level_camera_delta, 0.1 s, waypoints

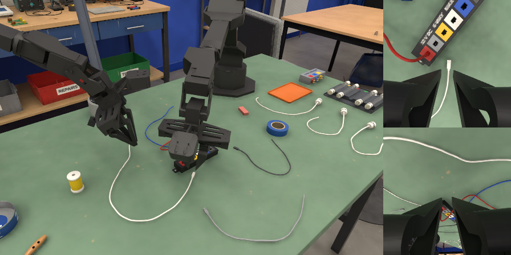R -128 386 519, 46 89 3, -17 5 98, 13. L 8 430 481, -4 100 0, 97 4 -25, 16. Camera 1268, 1 56 83, 100 -1 0

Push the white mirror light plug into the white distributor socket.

R500500500500501500500 L504513503500498500499
